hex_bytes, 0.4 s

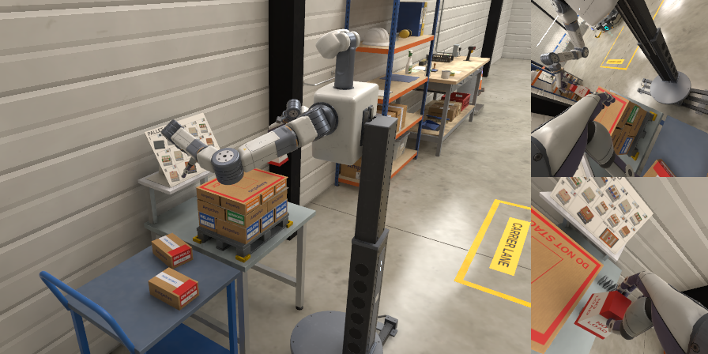R 50 762 2110, 6 100 7, -80 1 60, 43, tips 16 17 124, 24 75 125, 6 75 125, -10 42 58, -22 41 52. L -263 714 1612, -7 99 10, -90 -2 -44, 96, tips 15 28 114, 21 -121 114, 4 -122 115, -13 -122 112, -28 -118 91. Base. Camera 1202, 0 41 91, 100 1 0

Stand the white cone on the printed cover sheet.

CDF8EB72C7F68837D0B42800800800800800800800800800800800800800800800800800800800800800000800800800800800800800800800800800800800800800800800800
